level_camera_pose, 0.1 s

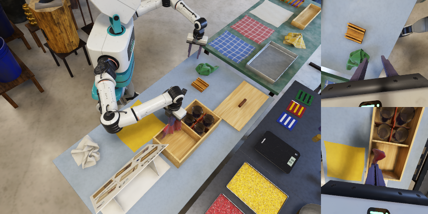R 94 1018 555, 0 100 -1, 71 0 -70, 3. L 270 1053 1113, 0 100 0, -97 0 24, 52. Base. Camera 1211, 3 84 54, 100 -4 0
R524755389500600499571500430003 L567763528500600500403500524052 B500500500

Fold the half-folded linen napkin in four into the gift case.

R524761389500600499571500430000
